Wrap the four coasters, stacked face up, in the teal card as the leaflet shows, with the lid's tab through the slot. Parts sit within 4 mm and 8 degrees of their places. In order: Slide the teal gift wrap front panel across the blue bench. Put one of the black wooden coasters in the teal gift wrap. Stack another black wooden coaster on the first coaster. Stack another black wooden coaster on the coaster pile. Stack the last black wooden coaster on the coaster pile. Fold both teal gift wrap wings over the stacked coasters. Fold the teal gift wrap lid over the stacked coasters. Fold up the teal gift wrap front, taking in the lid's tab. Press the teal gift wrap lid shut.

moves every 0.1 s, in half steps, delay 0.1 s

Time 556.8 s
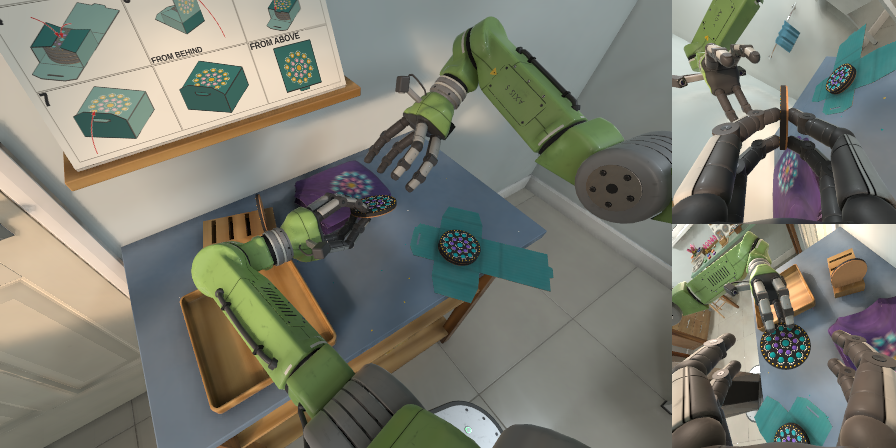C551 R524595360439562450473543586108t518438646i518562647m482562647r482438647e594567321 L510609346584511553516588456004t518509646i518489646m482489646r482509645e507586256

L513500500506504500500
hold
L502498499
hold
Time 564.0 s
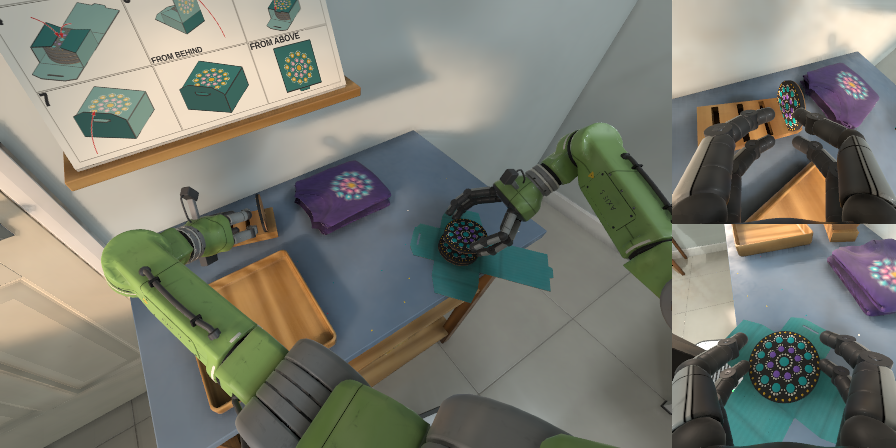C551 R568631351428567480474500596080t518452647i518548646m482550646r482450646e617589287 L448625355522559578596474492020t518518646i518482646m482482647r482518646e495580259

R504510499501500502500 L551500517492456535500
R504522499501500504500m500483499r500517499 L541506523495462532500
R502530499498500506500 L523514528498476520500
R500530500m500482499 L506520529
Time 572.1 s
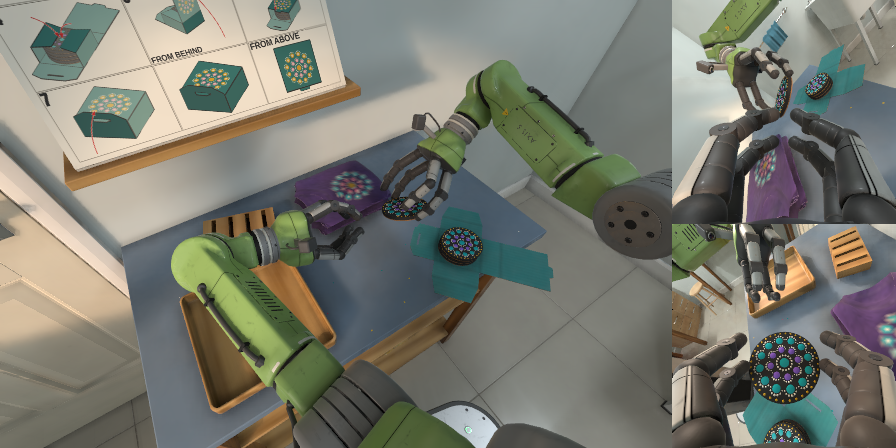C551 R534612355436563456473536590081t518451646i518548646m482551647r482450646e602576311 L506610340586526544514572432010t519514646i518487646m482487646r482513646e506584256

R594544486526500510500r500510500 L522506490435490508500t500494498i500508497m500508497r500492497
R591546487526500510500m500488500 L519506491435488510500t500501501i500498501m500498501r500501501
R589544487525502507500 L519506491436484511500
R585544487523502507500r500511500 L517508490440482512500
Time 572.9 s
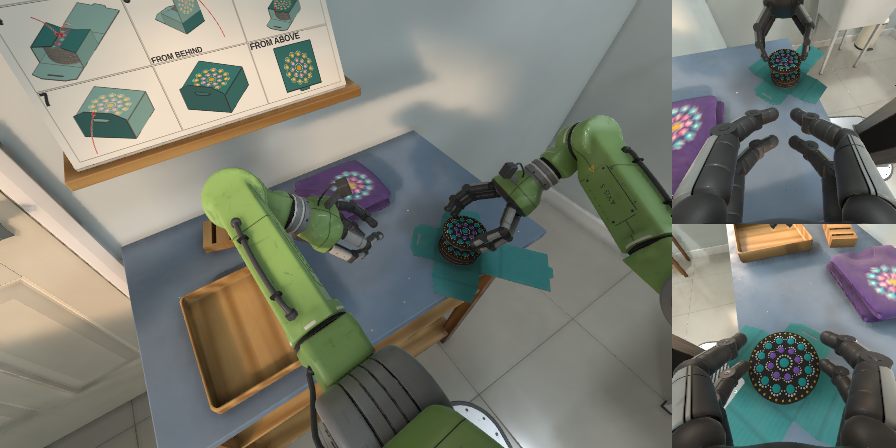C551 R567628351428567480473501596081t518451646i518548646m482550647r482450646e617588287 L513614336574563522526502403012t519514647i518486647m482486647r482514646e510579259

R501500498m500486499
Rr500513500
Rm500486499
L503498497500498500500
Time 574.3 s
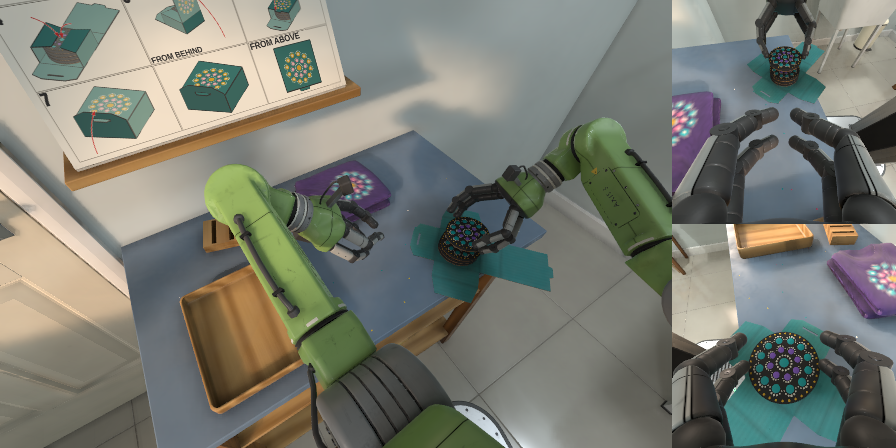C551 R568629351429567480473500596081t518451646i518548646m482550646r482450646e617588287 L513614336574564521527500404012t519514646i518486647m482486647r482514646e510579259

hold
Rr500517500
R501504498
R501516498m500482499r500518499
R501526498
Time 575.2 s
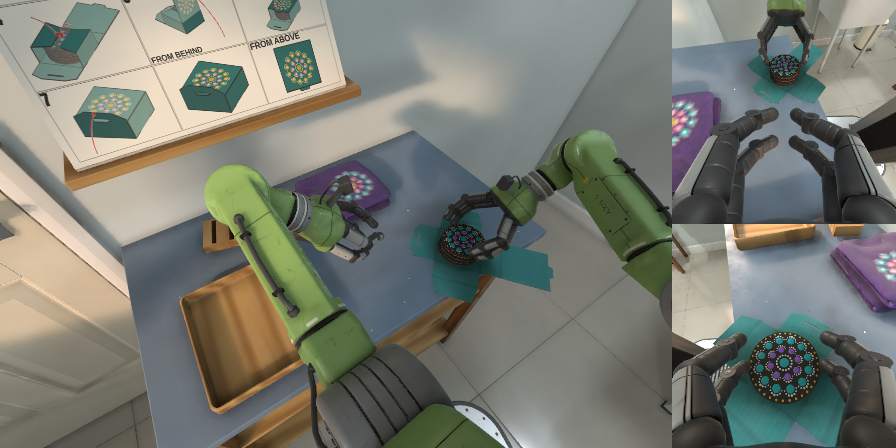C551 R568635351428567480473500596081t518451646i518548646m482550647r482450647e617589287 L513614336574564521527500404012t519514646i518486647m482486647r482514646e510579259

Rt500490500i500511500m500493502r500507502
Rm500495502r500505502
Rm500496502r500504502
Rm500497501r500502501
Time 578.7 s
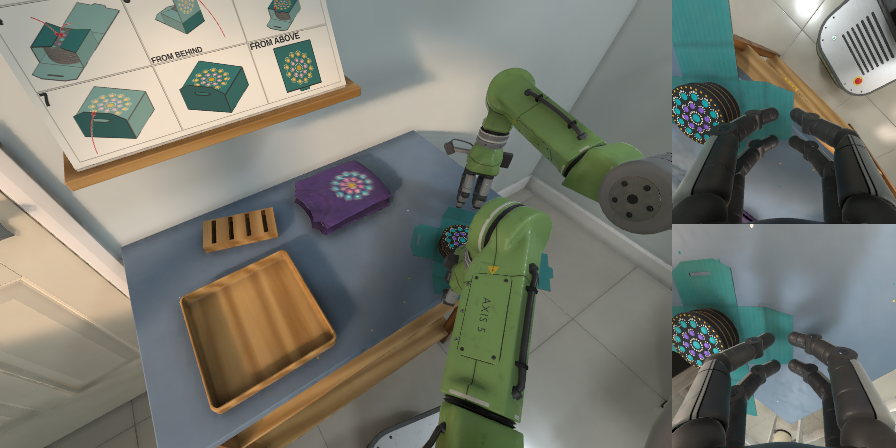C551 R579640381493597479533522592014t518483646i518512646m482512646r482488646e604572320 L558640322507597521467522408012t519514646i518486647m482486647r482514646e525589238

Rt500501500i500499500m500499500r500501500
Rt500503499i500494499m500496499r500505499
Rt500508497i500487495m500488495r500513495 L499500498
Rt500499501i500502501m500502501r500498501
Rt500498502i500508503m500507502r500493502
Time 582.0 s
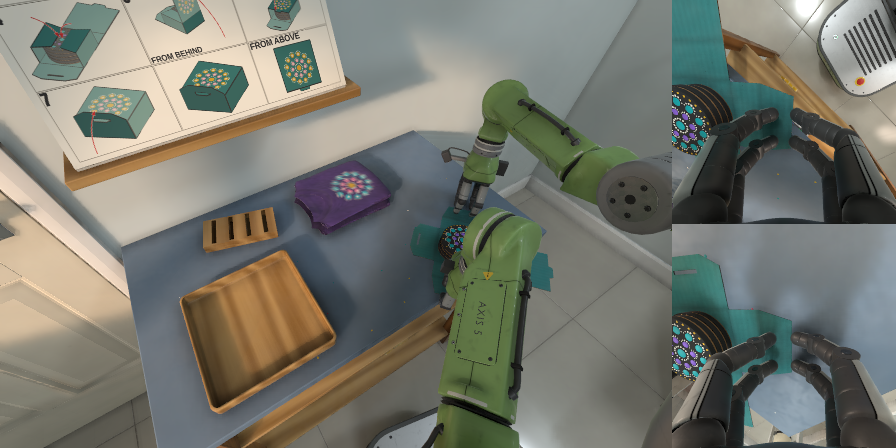C551 R579645380493597479533522592015t518485646i518515646m482516646r482485646e604573320 L558645323507597521467522408012t519514646i518486647m482486647r482514646e525590238

R498500491 L503502505
R496500491 L502500507
R496500491 L502500507
R496500491 L504500507
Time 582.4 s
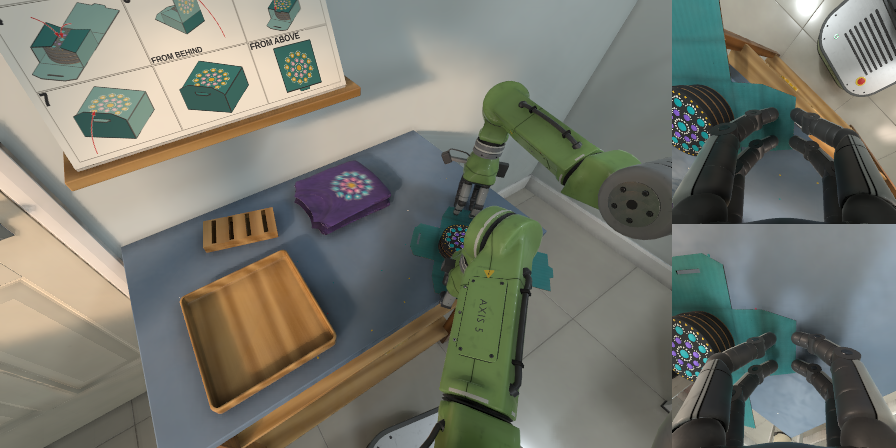C551 R579645379493598479533522592017t518485646i518517647m482517647r482485646e604574319 L559645324507598521467522408012t519514647i518486647m482486647r482515646e526590239

R496500491m500497500 L502500507
R498498491i500496499 L503498505r500496500
R498496493i500495499m500494499 L501496502r500495500
R499494496i500493498 L501494502r500494500
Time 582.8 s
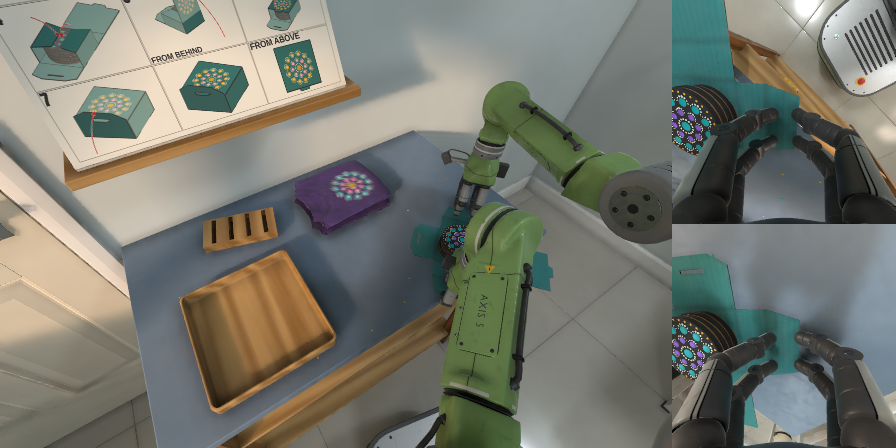C551 R578645378493598480533522592020t518485646i518520648m482520648r482485646e604574317 L559645325507598521467522408014t519516647i518486647m482486647r482518647e526589240

R497494495i500492498m500492498 L501494502r500493499
R498494493i500492498m500492498 L501492502t500497499r500492498
R498492491m500492497 L501490502t500499500r500490497
R498492491i500492497m500491497 L501488502r500488496
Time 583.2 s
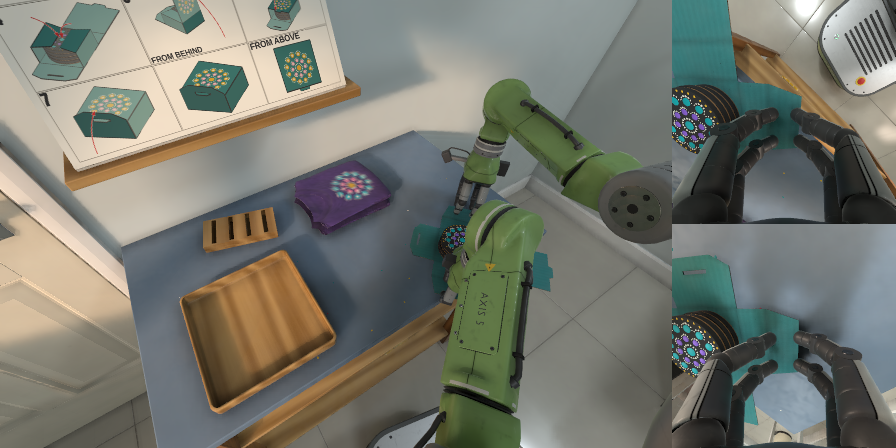C551 R578643378493598479533522592018t518485646i518518648m482518648r482485646e604574317 L559644325507598520467522408012t519514646i518486647m482486647r482520649e526589240

R498490491i500492497 L503486503r500486495
R496490491i500491497m500491497 L505486506r500485495
R497490489 L504484507r500484494
R495492488 L505484510r500483493
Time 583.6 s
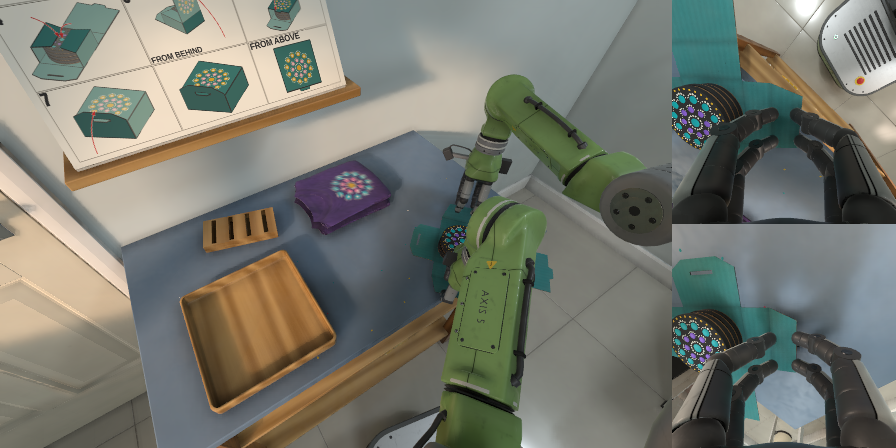C551 R578641378493598480533521592016t518485646i518516647m482516647r482485646e604574317 L559642325507598520467521408012t519514647i518486647m482486647r482521649e526589241

R496492486 L505484512r500482493
R494494484m500493498 L506486514r500481492
R494496484 L508488517r500480492
R495498482m500495499 L508490517r500479492
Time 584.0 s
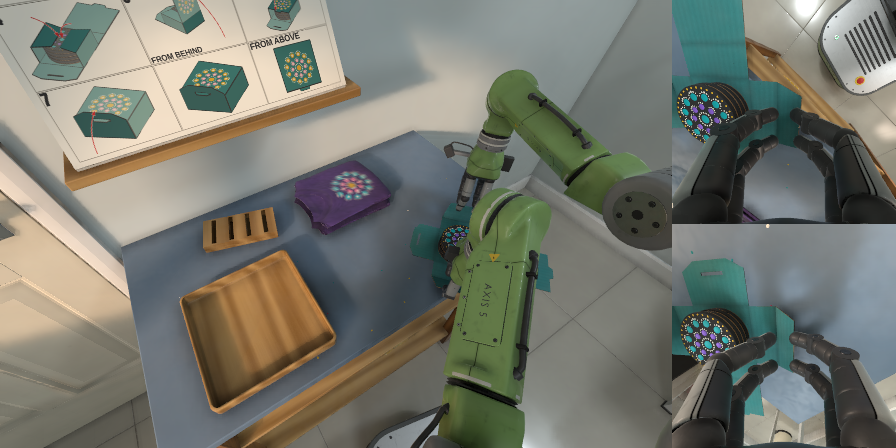C551 R578638377493598480533521592013t518485646i518514646m482514646r482485646e604575315 L560639326507598520467521408012t519514647i518486647m482486647r482520648e527589243

R493498481i500497500m500497500 L509492519r500479493
R493500481i500500501m500500501 L509496519t500503501
R495500482i500502501m500502501 L509500519t500506502r500483495
R495500482i500505502m500504502 L508502517t500510504r500487496
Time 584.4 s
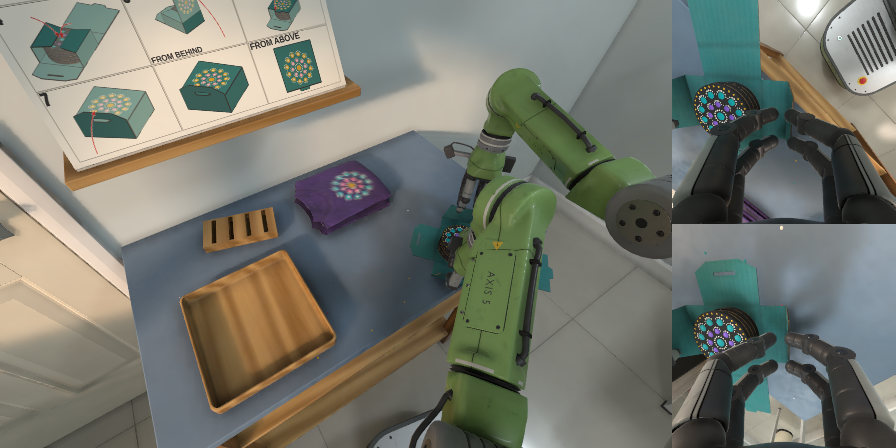C551 R577636373493598480533521592008t518485646i518508644m482508644r482485646e604575313 L561636329507598521468522408004t518506644i518486647m482486647r482510644e528588246

R495500482i500506502m500506502 L505504512t500510504r500505503
R494500484498500501500i500507502m500506502 L502504507t500510504r500513505
R499496496495500503500i500507503m500507502 L498498493504500499500t500510504r500514505
R505490512491500504500i500507503m500507502 L493494481509500498500t500510504
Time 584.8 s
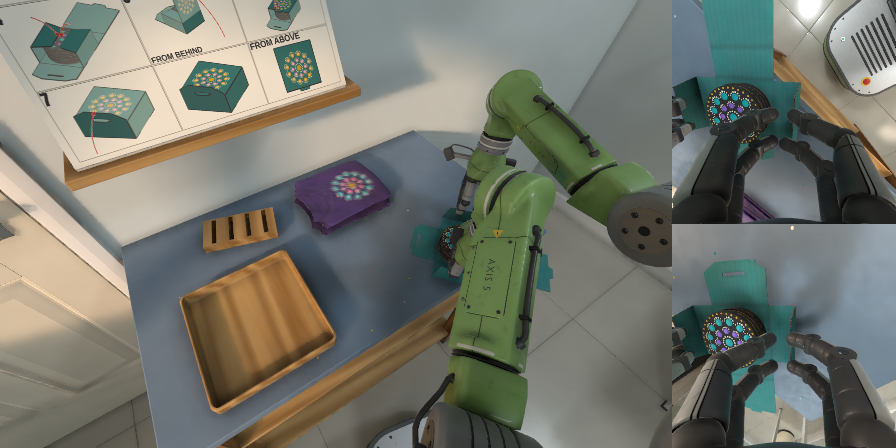C551 R576636371492598479533522592011t518485646i518511645m482511645r482485646e604576310 L562636333508597521467523408009t518511645i518486647m482486647r482505644e529588249

R511490528486500504500m500506502 L489494468514500496500
R512492537481500507500m500501501 L487496461519500493500t501504501
R513498535481500507500i500499499m500499500 L487502461521500494500t500496499
R512504529484500506500i500498499 L489506466518500495500t500494498
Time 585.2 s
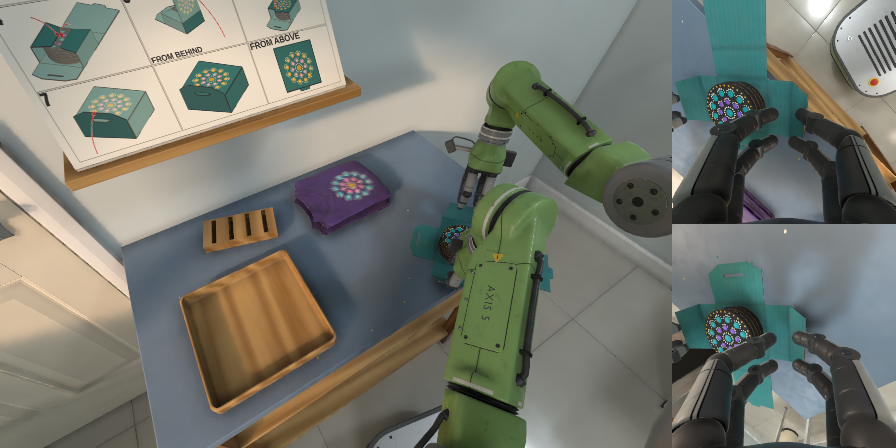C551 R577635376489595469532533589017t518485646i518518648m482518647r482485646e604570320 L560634328511595530468532411019t518520649i518486647m482486647r482513646e525589238

R508504517491500504500 L492506477512500495500
R504500507 Lt500497499
L499500496
hold
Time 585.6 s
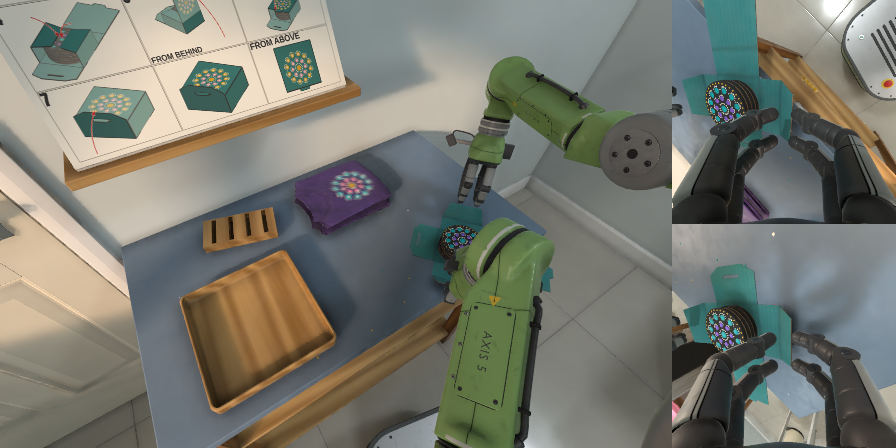C551 R579635380486591461531541586016t518485646i518516647m482517647r482485646e604563330 L559635323514591538469540414013t518515647i518486647m482486647r482513646e521589229

Rm500499500
hold
R499500498 L500502500502500501500
R499516496498500501500 L500518500
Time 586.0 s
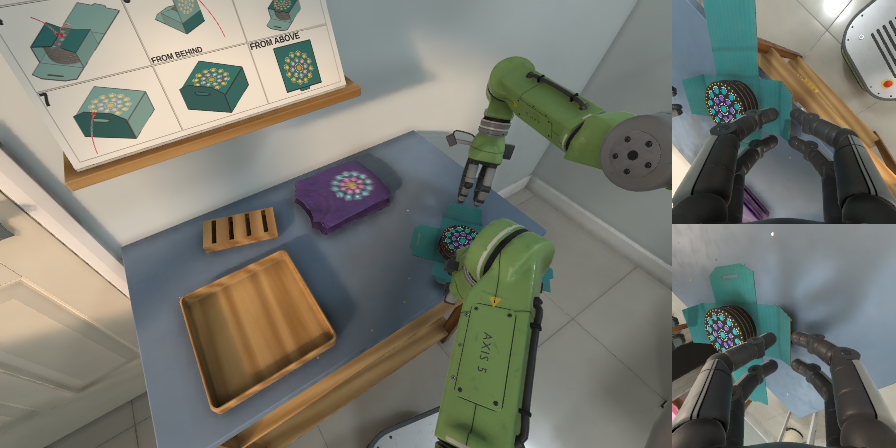C551 R579635380486591462531540586016t518485646i518516647m482516647r482485646e604563330 L559635323514591538469541414012t518514647i518486647m482486647r482513646e521589228

R498532491 L499534502504502499500
R496536486498500501500 L502538509
R494532479 L506530516
R491520472 L508520523
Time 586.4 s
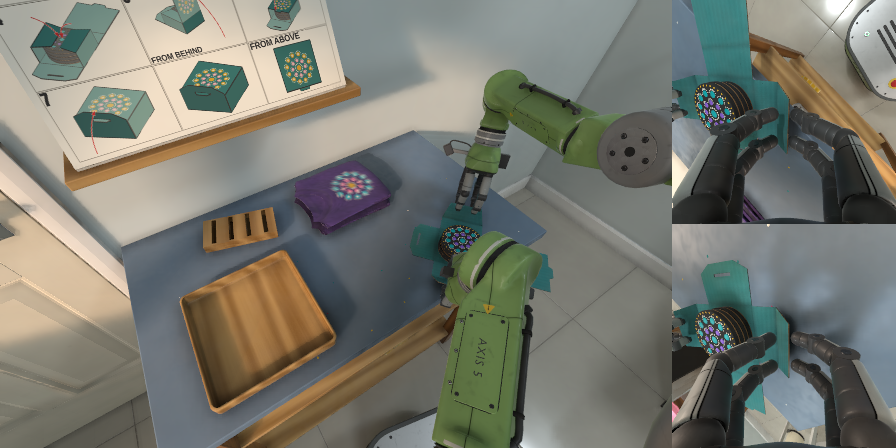C551 R578642378485590460531543585016t518485646i518516647m482516647r482485646e604563331 L559642325514591540469542415012t518514647i518486647m482486647r482513646e521590228

R491512468 L509512526
R490504470 L510506524
R493500475 L509500519
R495498482 L504498514
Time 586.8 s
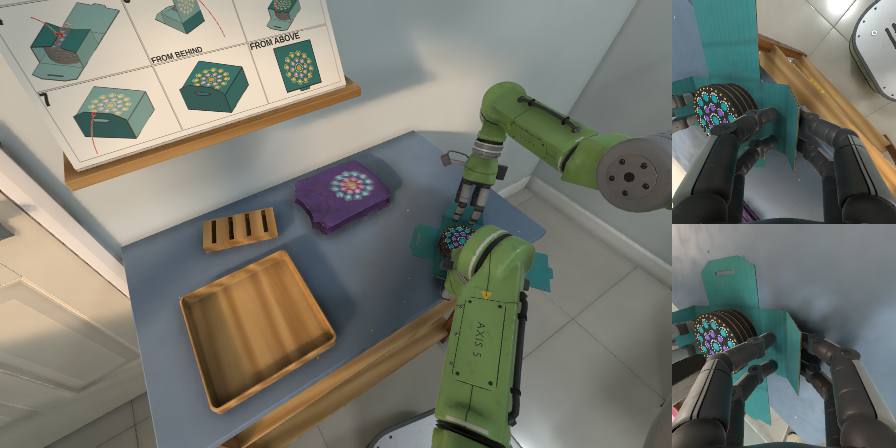C551 R576644372486591460531542585016t518485646i518516647m482516647r482485646e604568325 L561645330514591540469542415012t518514647i518486647m482486647r482514646e523590233

R495496488 L504494509
R496492491 L502492507
R498490493i500498499m500498499 L502486507t500496499
R498486491 L502480509t499495498r500496500
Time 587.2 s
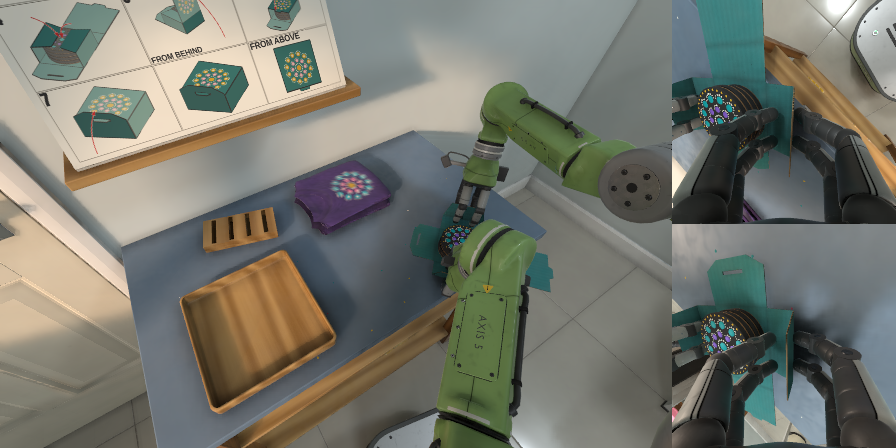C551 R576643371486591461531542585017t518485646i518518647m482517647r482485646e604570322 L562644332514591539469542415016t519518648i518486647m482486647r482517647e524590235

R496480491500500500500i500497499m500497499 L504476509t499494498
R496478484502500499500e500514479 L505476512498500501500t499495498r500496499
R494476479507500498500i500497499e501522469 L506474516493500502500
R493480475509500496500 L508476521489500503500r500497499
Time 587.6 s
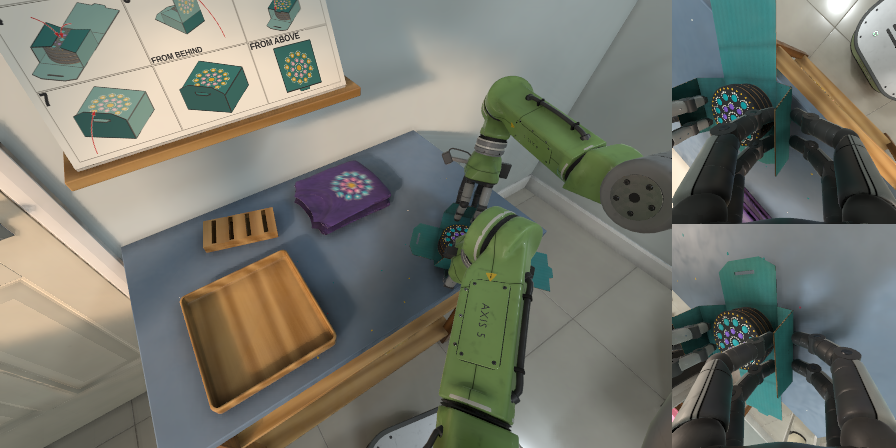C551 R575639369486592462531540586016t518485646i518516646m482516647r482485646e604571320 L562640334514591538468541414011t518513646i518486647m482486647r482514647e525590238

R489484472512500495500m500498499 L510482524488500505500t500498499r500499500
R490490470512500495500i500498500 L511488526488500505500r500501500
R491492472510500495500 L508492523488500505500t501500500
R497490489505500497500m500499500 L502490507
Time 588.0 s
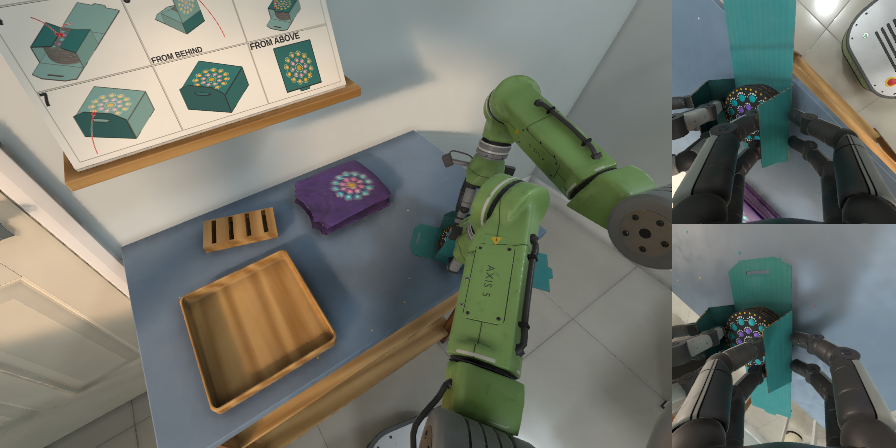C551 R573636364489595471532531589014t518485646i518515646m482515646r482485646e605577310 L564637339511595530467532411010t518512645i518486647m482486647r482513646e529588248

R504488509498500501500 L496486486
R509486526493500504500i500500501m500501500 L489486472498500499500t500501501
R514486529488500505500i500501500 L484488470492500498500t500504501i500497500m500498500r500503500
R524486524486500504500 L474492482479502492500t500510501i500492500m500492500r500509500
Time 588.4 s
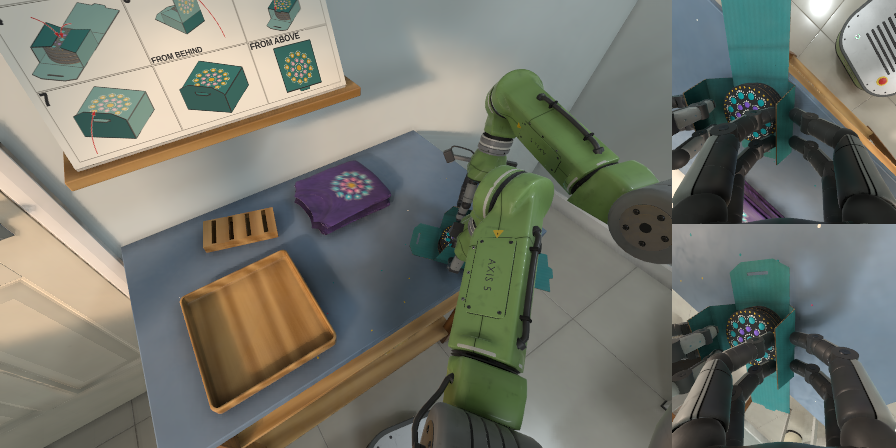C551 R574634366488594469532533589014t518485646i518515647m482514646r482485646e605575311 L563634336510596527467529410011t519513646i518486647m482486647r482514646e529588249

R533486514489500503500m500501501 L464498496467504484500i500492500m500492500
R534488506491500504500i500501500 L460500509463504479500
R529492500493500502500 L459502513463504477500i500497500
R518494497 L463500512468504480500t500501500
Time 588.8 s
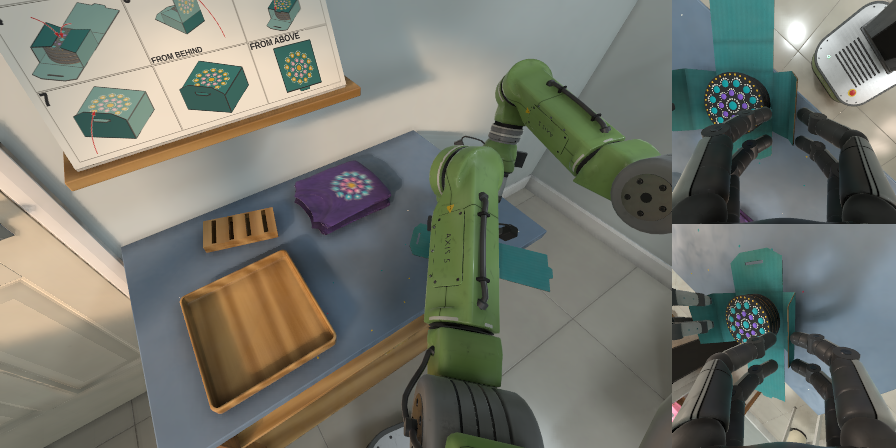C551 R580632369485591461531542585015t518485646i518515646m482516647r482485646e606570318 L556634336523597505467512406028t519522647i518478647m482478647r482522646e528585255

L471500508473504484500
L482498503484502491500
L492498500
L497500497498500499500
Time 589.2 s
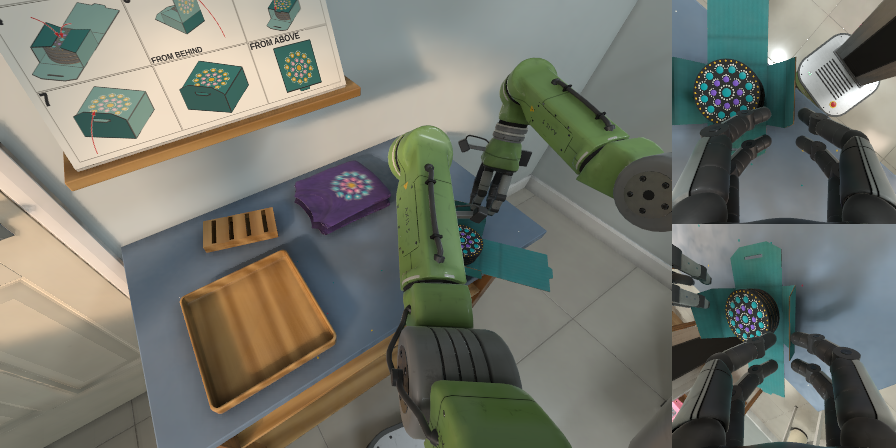C551 R582631369485591460531542585015t518485646i518516646m482516647r482485646e607570318 L551634337532594489466501406030t519523647i518477647m482477647r482523646e526581267

hold
hold
hold
R501504498498502501500 L500506500
R499506496 L499512502
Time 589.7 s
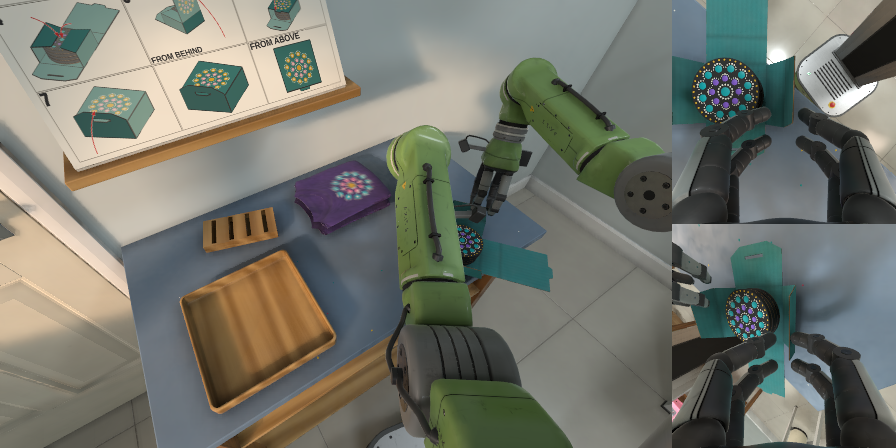C551 R582631369486591460531542585015t518485646i518516646m482516647r482485646e607570318 L551634337532594488466500406030t519523647i518477647m482477647r482523646e526581267

R493498481495500503500 L500508506500502500500
R487486465493500504500e499484489 L505500512e501500511
R486484456489500503500 L510492522e504498528
R486486456486500504500e498474493 L515484536e504498522
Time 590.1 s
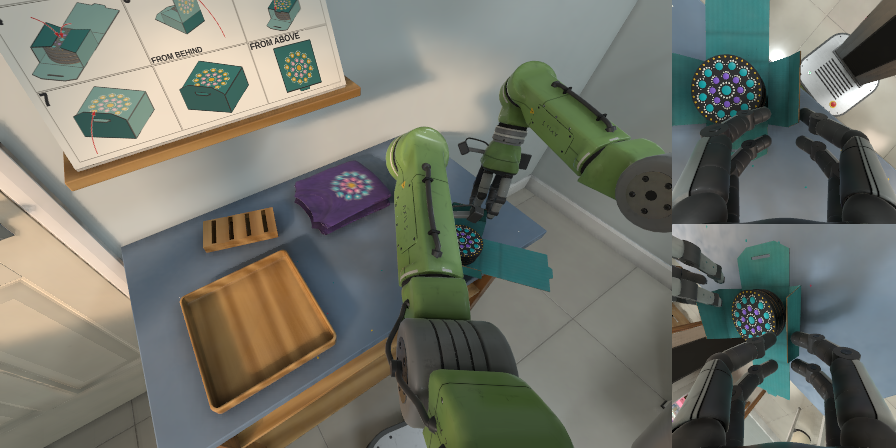C551 R581631366483589457530546583015t518485646i518516646m482516647r482485646e608569317 L551636339532594488465500406030t519523647i518477647m482477647r482523646e526581269

R487492465486500504500 L515482542
R489496472486500504500 L515484542
R489500472486500506500e497480510 L513490535e505488526
R490502470486500506500 L511496526
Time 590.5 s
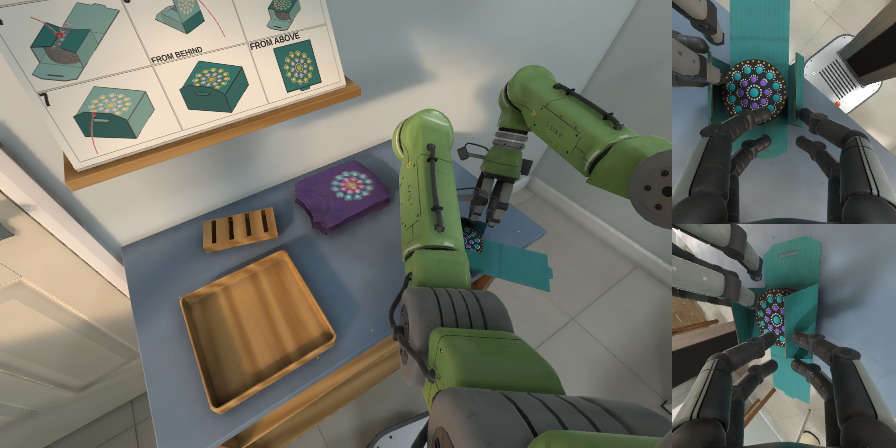C551 R578629358481584449529554579016t518485646i518516647m482516647r482485646e607565316 L554633347532594488465500406030t519523647i518477647m482477647r482523646e528578278

R491504472491500504500 L510500524
R494508479493500502500e497492503 L509502526
R494512484 L508504521
R495512488 L506506516
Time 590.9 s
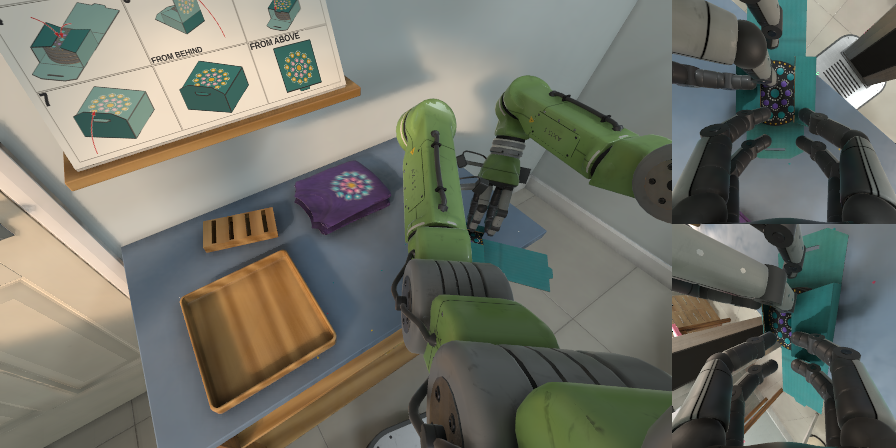C551 R576630353479579443527561574016t518485646i518516646m482516647r482485646e607562316 L557633353532594487465500406030t519523647i518477647m482477647r482523646e529576284

R496512491 L504510509t500500499
R499510496 L502512507
R499506496 L501514502
R501500496 L501510502
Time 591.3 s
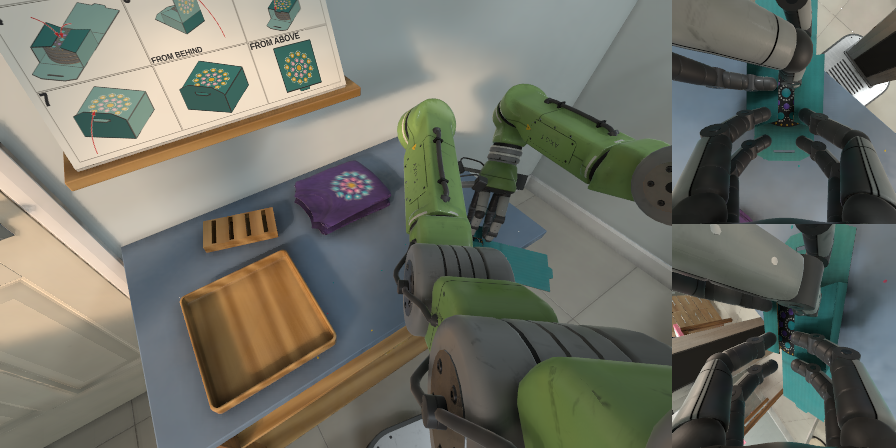C551 R575633352478579442527562574015t518485646i518516646m482515647r482485646e607563315 L558636356532594488465500406030t519523646i518477647m482477647r482523646e530574287

R504492499 L500506500
R512484501502500499500 L499504498
R524476505504500499500 L499502496
R535472502508500502500 Li500499500
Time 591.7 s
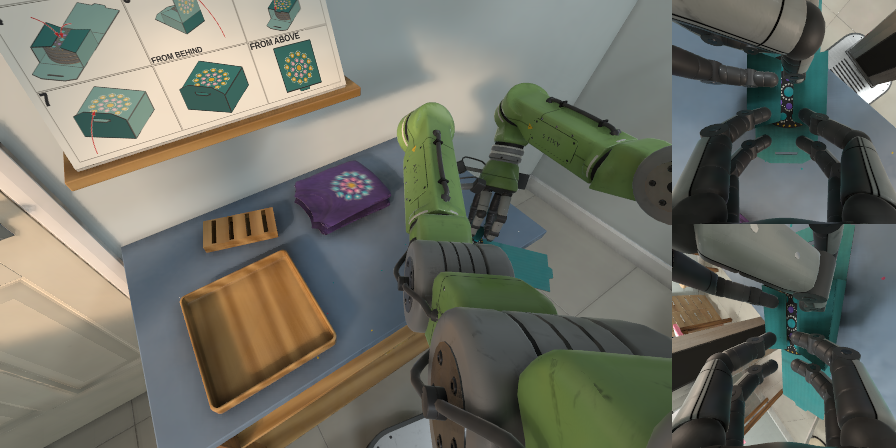C551 R577632352479579443527561574015t518485646i518516646m482515647r482485646e607563315 L558637357532594488465500406030t519523646i518478647m482477647r482523646e530574287

R556486479511496514500 Lt499500501
R574502453515494527500
R584516435520492533500
R585520431521492535500
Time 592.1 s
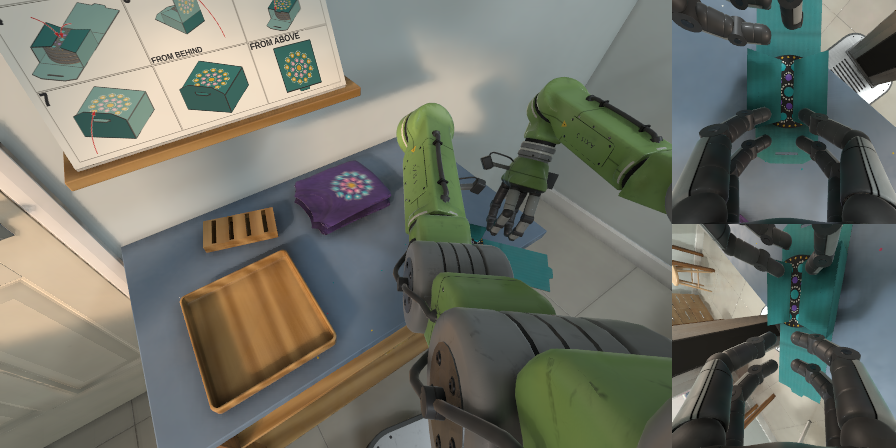C551 R588630348471581449520557580015t518485646i518516646m482515647r482485646e614564304 L558637357533594488465500406029t518523647i518478646m482477647r482523646e530574287

R586524434522490538500
R588528442528490539500
R587532452533490543500e521506448 Lt501501500e499502502
R583534466539490545500
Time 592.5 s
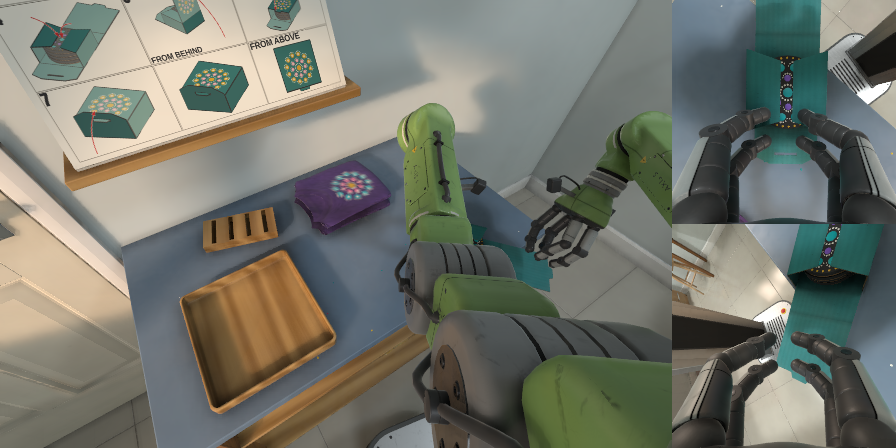C551 R606634336452579462501544590015t518485646i518516646m482515647r482485646e622572285 L558637357532594488465500406029t518522647i518477646m482477647r482523646e530574287

R578536483544490542500 Li500499501
R568534497545490538500
R548524501535494529500
R529516502524498517500
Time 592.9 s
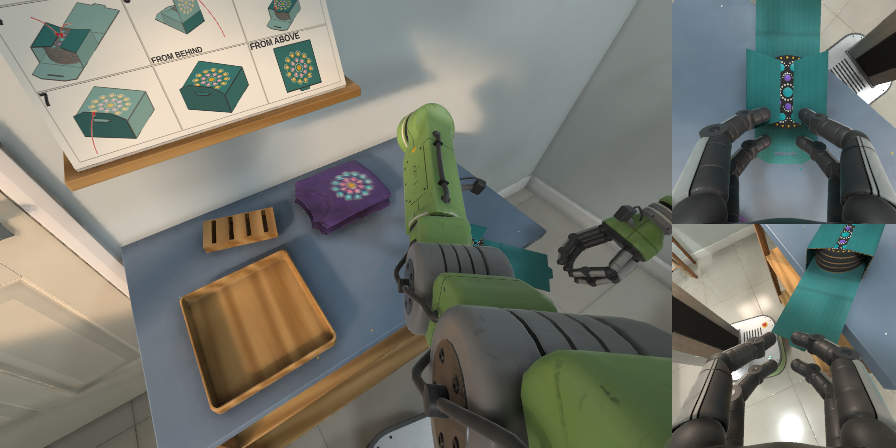C551 R622641332430569481485512598015t518485646i518516646m482515647r482484646e627575282 L558637357532594488465500406030t519523647i518477647m482477647r482523646e530574287

R513508500512498508500
R504502499
Li500498501
hold
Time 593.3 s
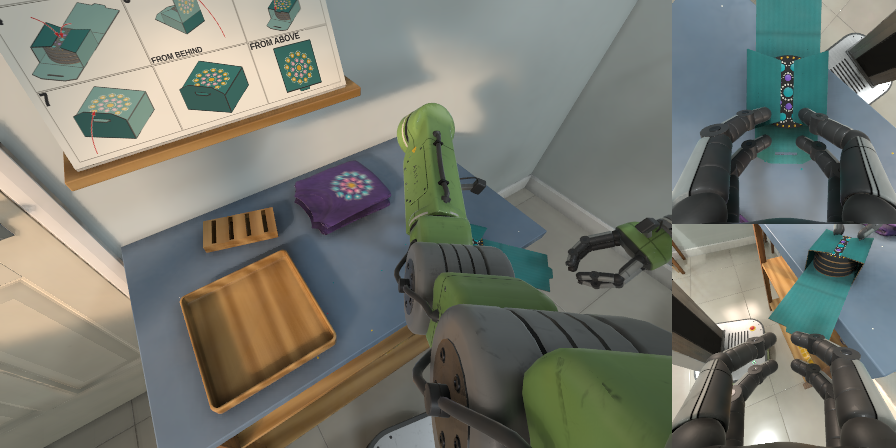C551 R626643333424564487483500599015t518485646i518516646m482515647r482484646e630577283 L558637357532594488465500406030t519523647i518478647m482477647r482523646e530575287

R499498498 Li500498500
hold
R499502498
R496524499 Li500498501
R491548502
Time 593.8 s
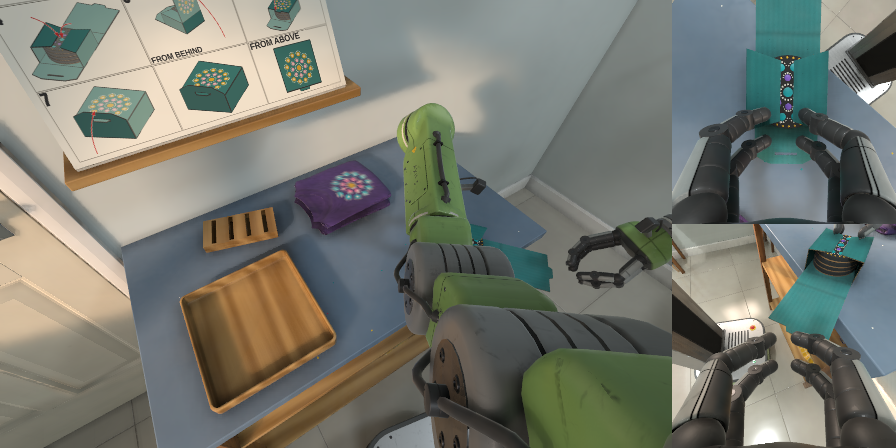C551 R626644333424564487483500599015t518485646i518516646m482515647r482484646e630577283 L558637357532594488465500406030t519523647i518477646m482477647r482523646e530574287

R482566503 Lt499500500i500498501
R475570507
R458546515
R444512519
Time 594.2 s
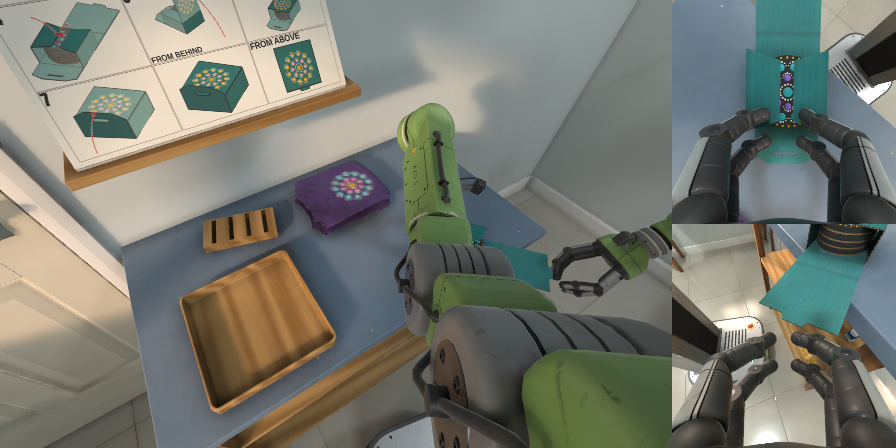C551 R622656334424563486483501598015t518485646i518516646m482515647r482484646e631582286 L558637357532594488465500406030t518523647i518477647m482477647r482523646e530575287

R452478515
R469458506
R479446500
R480440496 Lt501500500
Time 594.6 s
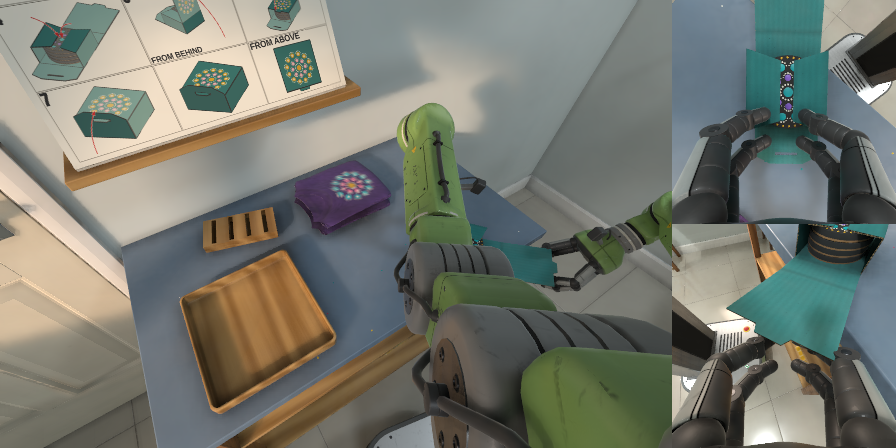C551 R613654337425564487483501599015t518485646i518516646m482515647r482484646e627582284 L558637357532594488465500406030t518523647i518477647m482477647r482523646e530575287

R476432491
R470426489
R460428495
R453432505
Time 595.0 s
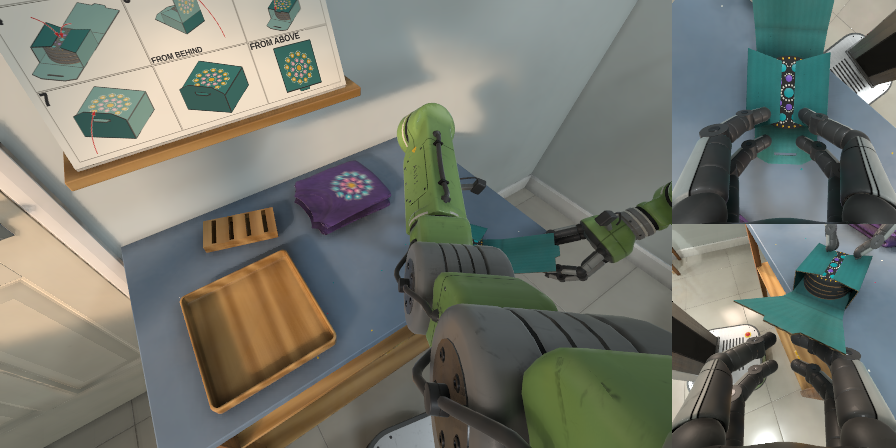C551 R608641336425565487483500599016t518485646i518516646m482515647r482484646e623578278 L558637357532594488465500406030t519523647i518477647m482477647r482523646e530574287

R444440513e490488491
R441450518e493494496
R437462521i500499500e496496501
R440472520501500502500e496498505
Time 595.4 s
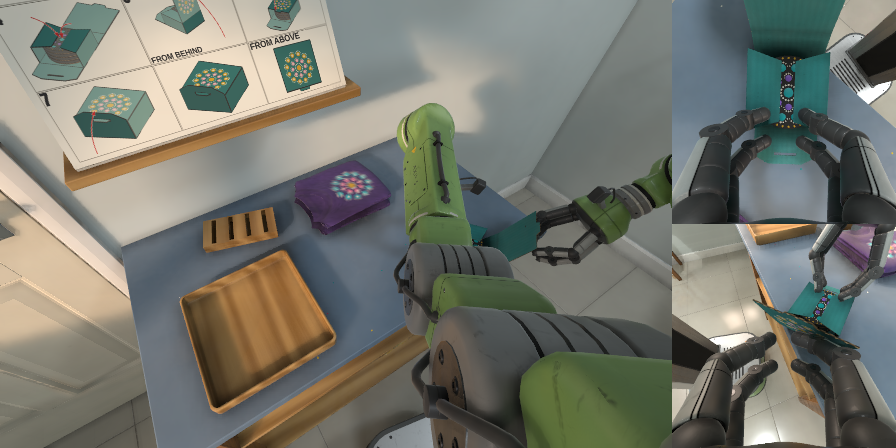C551 R597628339425565487483500599016t518485646i518516646m482515647r482484646e621575275 L558637357532594488465500406030t519523647i518477647m482477647r482523646e530575287

R442482521502500501500e496502505
R444490519501500496500e496502507
R445502517503500484500e493506504 Le499498502
R452514515505500474500 Lt499500500
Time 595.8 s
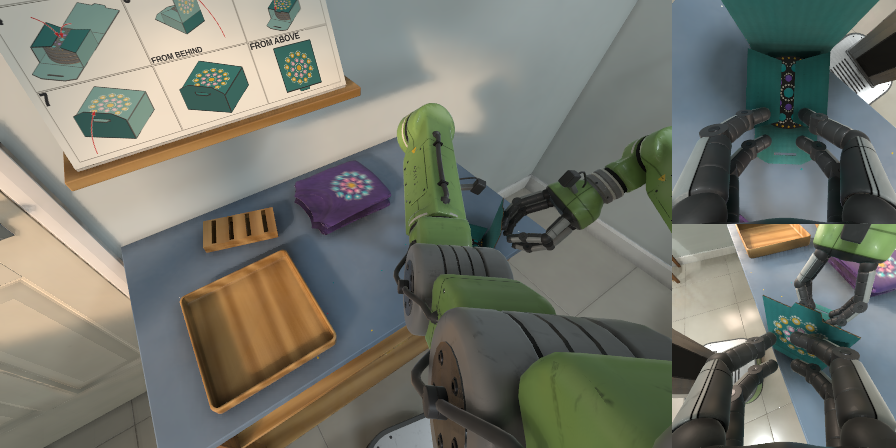C551 R585624344426566487483500598014t518485646i518515646m482515647r482484646e620575276 L558637357532594488465500406030t519523647i518477647m482477647r482523646e530575287

R474530509506502473500i500501500
R498542499507502477500
R512540493504500485500i500502501
R517532490502500492500 L498500499
